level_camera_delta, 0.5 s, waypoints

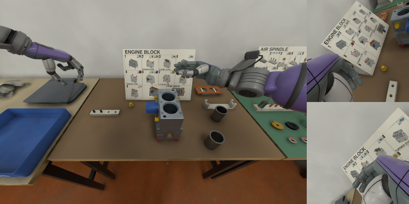R 96 187 359, -100 7 -1, 0 13 99, 35, tips 14 22 124, 24 72 125, 7 72 125, -10 40 66. L -323 223 350, 0 100 0, -71 0 -71, 38, tips 15 -20 124, 24 -73 125, 6 -73 125, -10 -40 66. Base. Head 0 45. Camera 1265, 0 71 71, 100 0 0

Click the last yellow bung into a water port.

R479510519523505448499t500500500i500500500m500500500r500500499 L500500500500500500499t500499500i500501500m500500500r500500500 E500500
